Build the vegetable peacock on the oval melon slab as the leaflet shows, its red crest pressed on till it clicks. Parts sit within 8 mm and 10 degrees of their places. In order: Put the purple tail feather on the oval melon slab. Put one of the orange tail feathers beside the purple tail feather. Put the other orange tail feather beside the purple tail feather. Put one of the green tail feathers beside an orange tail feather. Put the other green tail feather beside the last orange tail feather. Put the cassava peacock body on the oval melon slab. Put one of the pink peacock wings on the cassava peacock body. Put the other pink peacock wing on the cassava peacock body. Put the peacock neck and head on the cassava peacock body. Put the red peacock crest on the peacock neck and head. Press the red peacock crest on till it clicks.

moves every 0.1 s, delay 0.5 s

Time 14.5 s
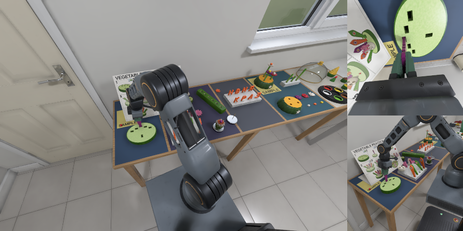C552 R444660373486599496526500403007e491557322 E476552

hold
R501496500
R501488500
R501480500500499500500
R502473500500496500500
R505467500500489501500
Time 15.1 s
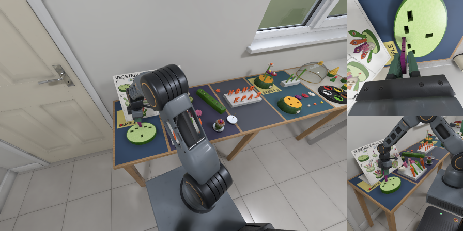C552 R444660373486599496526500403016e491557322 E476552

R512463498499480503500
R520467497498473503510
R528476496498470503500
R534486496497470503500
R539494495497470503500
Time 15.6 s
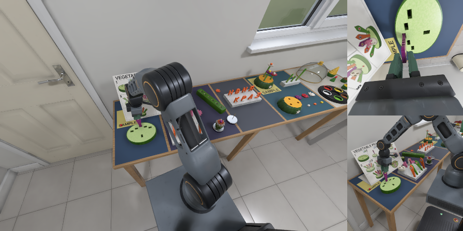C552 R445652373486599496528500404016e494554320 E476552

R542498495497470502500
R544500494496470501500
R545501494496469501500
R544502494496469501500
R542506493496470500500
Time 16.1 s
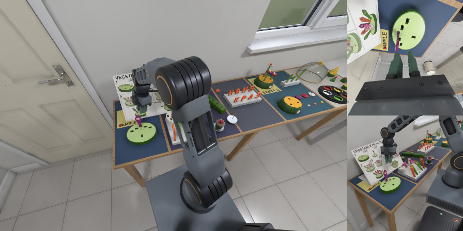C552 R457637371485598486569500428016e503547315 E476552

R538513491496470500500
R532522490496471499500
R524530488497474499500
R514531488498481499500
R507524491499490499500
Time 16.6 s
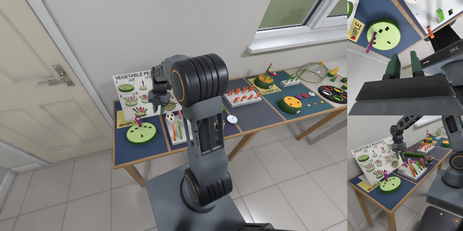C552 R480637368493596473597501477026e510545314 E476552

R502515495
R500506498
R500501499
hold
hold
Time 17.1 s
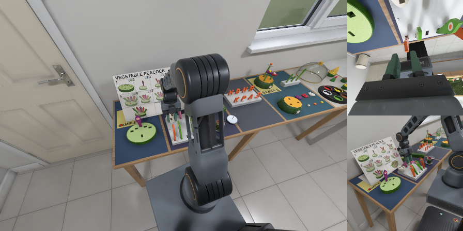C552 R495649362508594467597501525026e511547318 E476552

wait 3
R501507498
R502513496
R502518494
R502519493
R502517494
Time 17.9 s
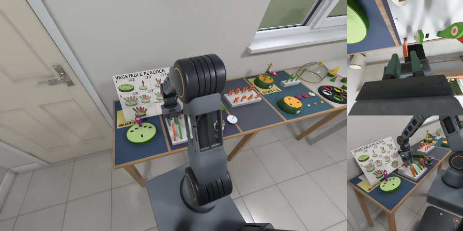C552 R496653360509594467596500527026e511548319 E476552

R501513495500500500481
R501507497
hold
R500500500
hold
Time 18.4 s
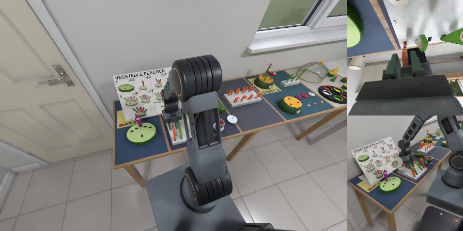C552 R497660358509594467596500527026e510550322 E476552

hold
hold
hold
R500499500
R500492500
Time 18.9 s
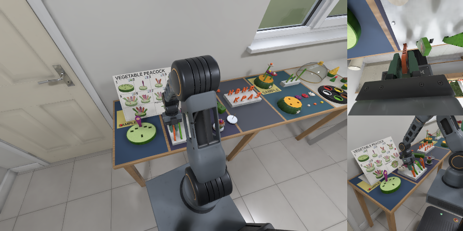C552 R497664357509594467596500527014e509551323 E476552

R500482500500501500500
R497472501501509500500
R493466503501518501500
R487468505501526501500
R481475507502530500500
R475483510502531500500
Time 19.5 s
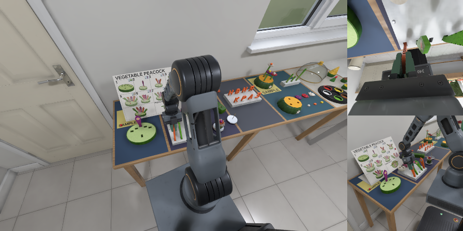C552 R497661357509594467596500527007e510550322 E476552

R471489512501531500500
R468495513501532500500
R465499514501532499500
R464500515502532499500
R464501516502532499500
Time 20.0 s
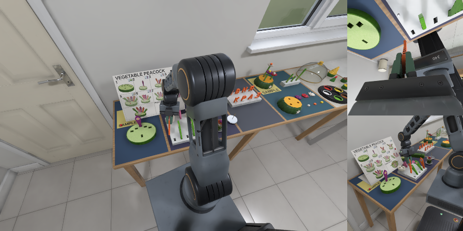C552 R492647359497595468600500491007e513545313 E476552

R464502516501532499500
R465505516501531499500
R473516513501530499500
R482526509501527499500
R492527504501517500500
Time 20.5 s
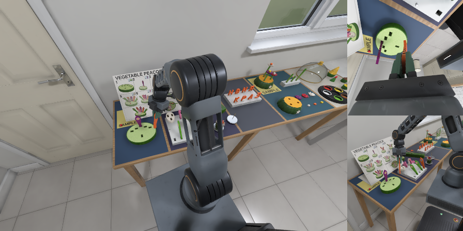C552 R472644367481596479574500432007e509546314 E476552

R498521501501507500500
R501511500
hold
hold
R500500500
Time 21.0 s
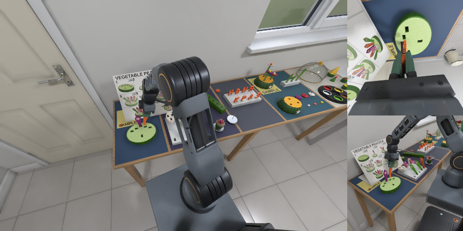C552 R458652373476597492529499404007e503550319 E476552

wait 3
R500501500
R500502500
R500504500500500501500
R500505499
R500506500
R500506500
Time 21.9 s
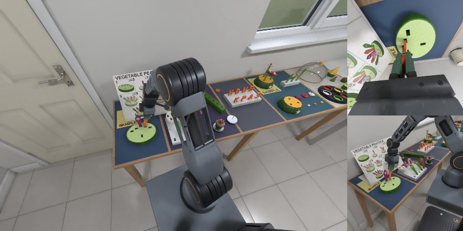C552 R458656373475597493526500403007e501552321 E476552

R500505500
R500505500
R500506500
R500506500
R500505500
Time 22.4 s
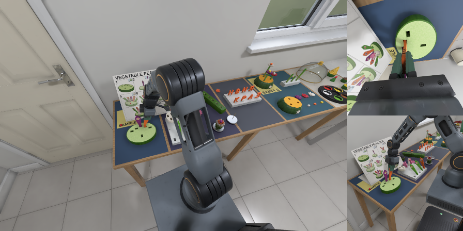C552 R458658373475596493526500403007e501553322 E476552

hold
hold
R500501500500500500509
hold
hold
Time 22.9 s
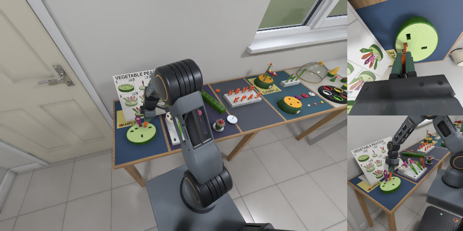C552 R458661373475596493526500403007e500554324 E476552

hold
hold
R501495500
R502487500
R503478501500499500500
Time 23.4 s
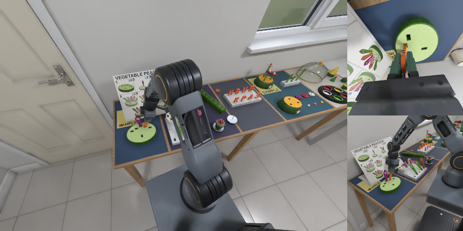C552 R458662373474596493526500403016e500554324 E476552

R504473501500497500500
R513472500500489500500
R528473500499479501510
R542481500499473501500
R550492500499470501500
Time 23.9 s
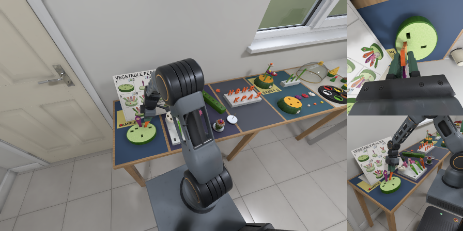C552 R458659373474596493526500404016e500553323 E476552

R553500499499469501500
R553501500498469501500
R552501500498469500500
R551501500498469500500
R551501500498469500500
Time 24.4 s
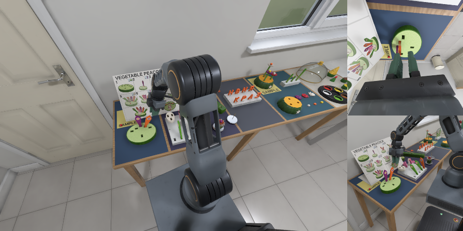C552 R472646374477596485556501417020e508548318 E476552

R552501500498469500500
R555501500499469500500
R558501501499469500500
R555504500498471499500
R547511498498474499500
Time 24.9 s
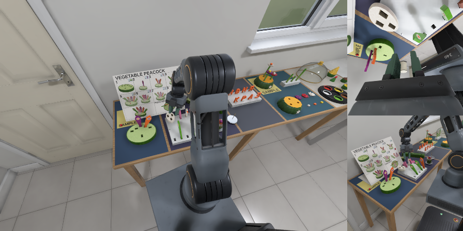C552 R500646373487595471592500461026e516548320 E476552

R531516495499482499500
R515517494500491499500
R504513496
hold
hold
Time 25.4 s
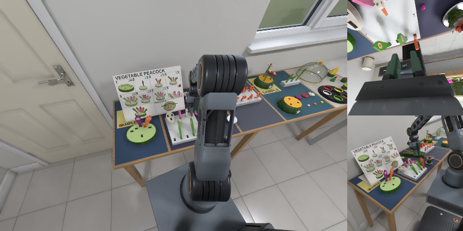C552 R529647373504594466599501515026e524549322 E476552

hold
hold
hold
hold
R501507498
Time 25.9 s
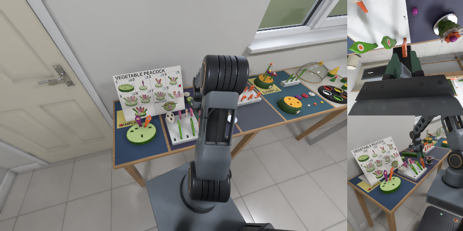C552 R535653371509594467596500527026e526550324 E476552

R501513495
R501518493
R501519493
R502517494
R502514495500500500481
R501508497
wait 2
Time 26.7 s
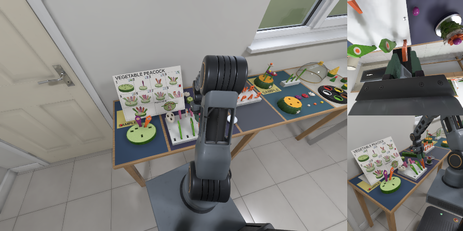C552 R535658370509594467596500527026e527551326 E476552

hold
hold
R500498500
R500492500
R500483500500499500500
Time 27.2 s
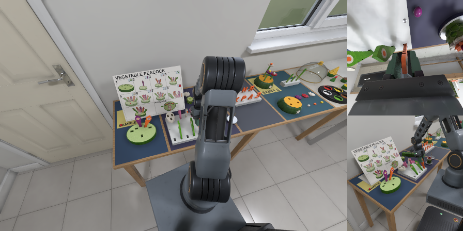C552 R536664367509594467596500527020e527553328 E476552

R498472500500496500500
R495463500500493500500
R484456500501487500500
R471454500501482501500
R457462499501477501500
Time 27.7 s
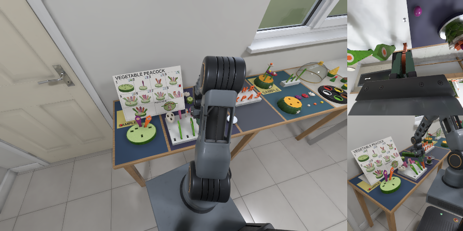C552 R536663367509594467596500527007e527552327 E476552

R447474500501474501500
R441486500500475500500
R438494500500476501500
R437499499501477501500
R437501500501477502500
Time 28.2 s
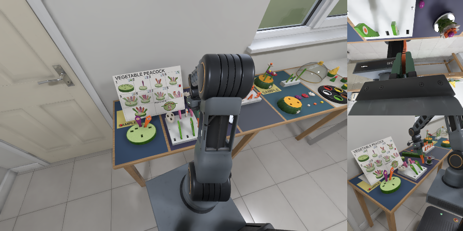C552 R529642368515594471589500545007e523544314 E476552

R437501500500477502500
R437502500500477502500
R437502500501477502500
R437502500501477502500
R437505500500477502500
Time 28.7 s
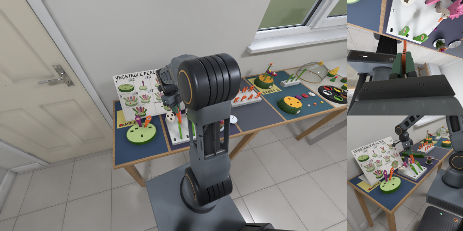C552 R501634367524595480563500577007e512543309 E476552

R437510500500476502500
R440520500500476502500
R448530500500478501500
R464538501500482501500
R479540501500487501500
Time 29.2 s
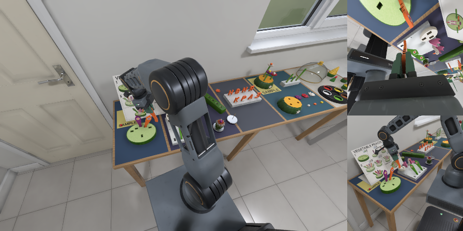C552 R467634367528596493525500597007e498548312 E476552

R492533501500493502500
R498523500
R500511500
hold
hold
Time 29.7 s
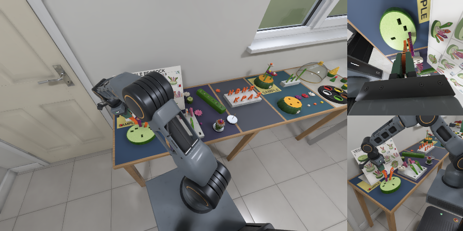C552 R437644367527596504483500598007e481559316 E476552

hold
hold
hold
hold
R501501501
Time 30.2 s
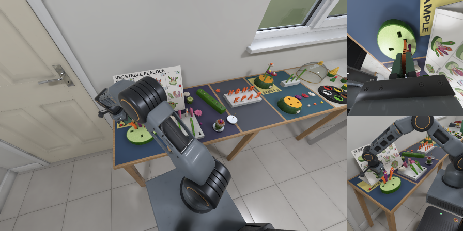C552 R434656367525597507474500597007e477564318 E476552

R501502501500500499500
R501504501
R500505500
R500505500
R500505500
R500506500
R500506500
R500506500
R500505500
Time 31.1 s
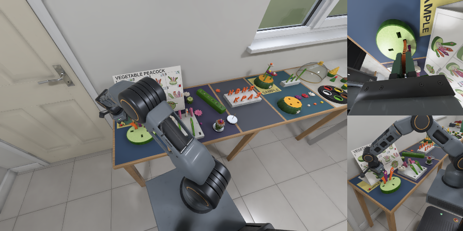C552 R434658367526596506474500597007e477565319 E476552

R500505500
hold
hold
R500500500500500500509
hold
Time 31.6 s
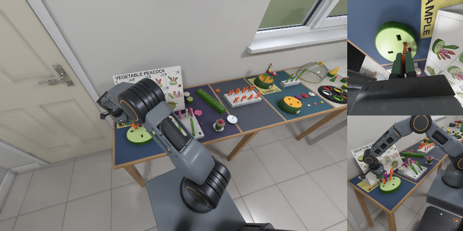C552 R434661367526596506474500597007e476566319 E476552

hold
hold
hold
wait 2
R500495500
R499487500
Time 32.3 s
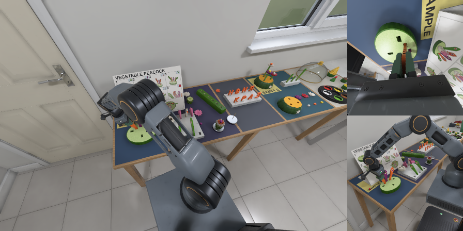C552 R434662367526596507474500597009e476567319 E476552

R498478500500501500500
R498472499500503500500
R509468501500511498500
R526467505500520496510
R542476509500526495500
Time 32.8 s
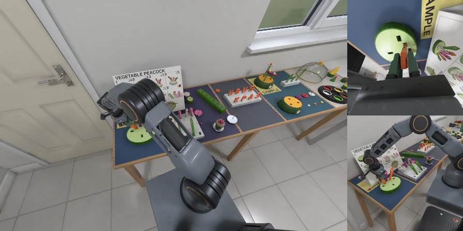C552 R434661367526596506474500597016e476566319 E476552

R554490511500529494500
R558498511499531494500
R557500511498531494500
R556500511498531494500
R554500510497530494500
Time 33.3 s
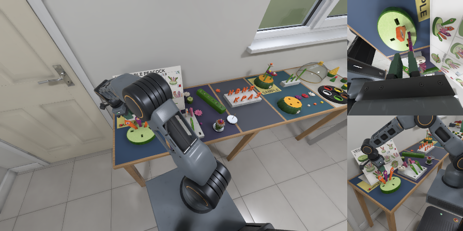C552 R438646368529596502490501600016e481560317 E476552

R554500509496530495500
R554500510496530496500
R552505507496530496500
R547512501495530496500
R537522493495527497500
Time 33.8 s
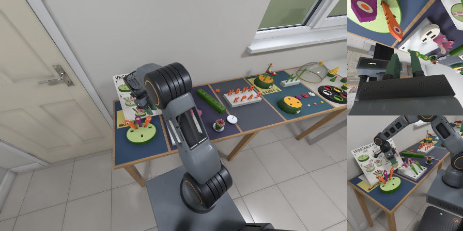C552 R471644374534592479551500586026e493556323 E476552

R526530486496523498500
R514529484498515498500
R507522487499507499500
R502512492
hold
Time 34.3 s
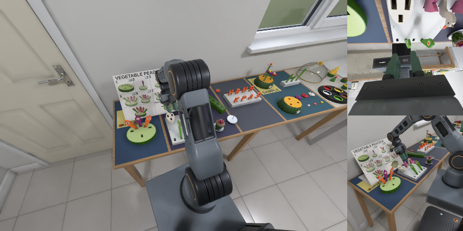C552 R498647377522586455589501545026e507557331 E476552

hold
hold
hold
hold
hold
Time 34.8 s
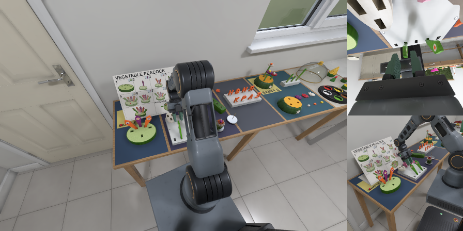C552 R504658371514585449596500527026e511560335 E476552

R501505497
R503511494
R503515491
R503516491
R503515491
R502511493500500500481
R501506496
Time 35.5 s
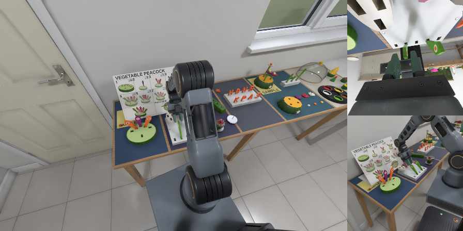C552 R504659370514585449596500528026e511560335 E476552

hold
hold
R500500500
hold
hold
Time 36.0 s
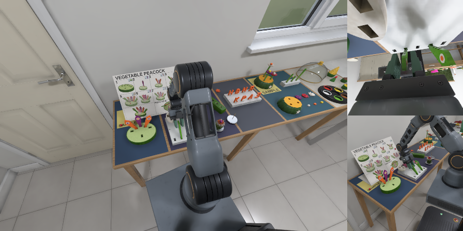C552 R505667365514585449596500528026e511561336 E476552

hold
R500499500
R500492500
R500482500500502500500
R496473500501510500500
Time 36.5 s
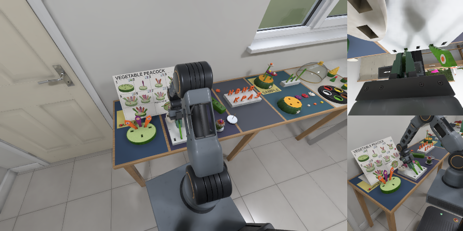C552 R505667365514585449596500527008e511561336 E476552

R492469501501519500500
R485471502501526500500
R480477504501529500500
R478484505502531500500
R477489505502531500500
R476493505501531500500
